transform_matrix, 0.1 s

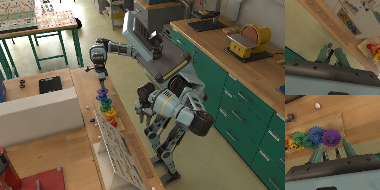R 432 -189 149, 0 0 -100, -15 -99 0, 60. L 350 305 187, 7 4 -100, 44 -90 -1, 32. Base. Camera 777 1168 1131, -34 -71 -62, -90 44 -1
right matrix: 0.988 -0.155 -0.001 0.432 -0.155 -0.988 0.004 -0.189 -0.002 -0.003 -1.000 0.149; gripper: 0.060
left matrix: 0.893 0.444 0.072 0.350 0.442 -0.896 0.044 0.305 0.084 -0.007 -0.996 0.187; gripper: 0.032
base: 0.000 0.000 0.000

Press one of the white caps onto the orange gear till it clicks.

right matrix: 0.988 -0.154 0.000 0.418 -0.154 -0.988 0.003 -0.220 -0.001 -0.003 -1.000 0.181; gripper: 0.062
left matrix: 0.838 0.532 0.120 0.360 0.526 -0.846 0.084 0.250 0.146 -0.008 -0.989 0.180
